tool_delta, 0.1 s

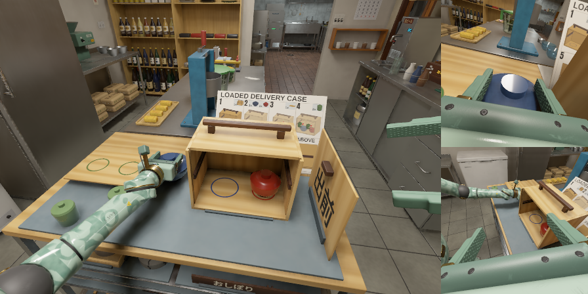R 234 167 223, -78 40 48, 41 -25 88, 110. L -183 448 625, 16 16 97, 99 0 -16, 75. Base. Head 9 33. Camera 1370, 0 55 84, 100 0 0

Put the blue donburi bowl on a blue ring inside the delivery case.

R500500500 L500500500500500500460 B500500500 E500501
